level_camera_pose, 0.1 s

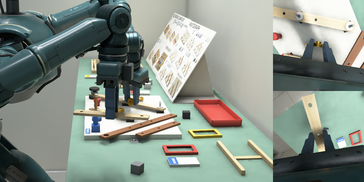R -49 303 989, -1 100 -1, 16 1 99, 24. L -7 395 1437, 5 94 33, 81 15 -57, 25. Base. Camera 442, 1 25 97, 100 -2 0
R488576497499600499516501599024 L498599609505594533581515443025 B500500500

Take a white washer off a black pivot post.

R488576497499600499516501599019 L499598609495599513581512443019
